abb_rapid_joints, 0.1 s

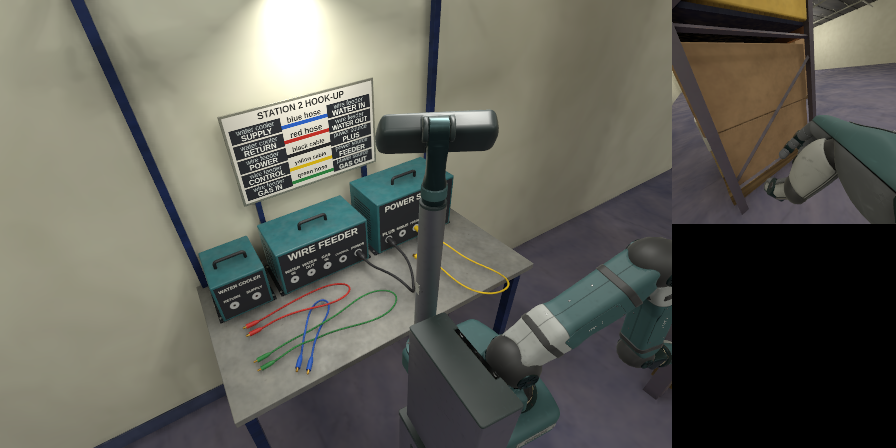R joints 11 41 128 -51 60, 618 -69 981, 65 41 -64, 58 -81 7, 20, tips 15 22 124, 16 72 126, 6 43 74. Torso joints 722. Base. Camera -421 -316 1977, 25 76 -59, 92 -38 -10
MoveAbsJ [10.7,41.3,127.6,-51.1,59.9], vmax, fine, tool0;
g_MoveTo 20.2;
Set_thumb [15.0,22.3,124.0];
Set_index [15.5,71.9,125.7];
Set_middle [6.0,43.1,74.4];
Set_torso [721.6];
Set_base [0.0,0.0,0.0];

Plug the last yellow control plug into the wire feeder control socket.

MoveAbsJ [10.6,41.3,127.6,-51.1,60.0], vmax, fine, tool0;
Set_thumb [14.9,22.0,124.0];
Set_index [15.4,71.9,125.7];
Set_middle [5.9,43.1,74.5];
Set_base [5.6,0.1,3.1];
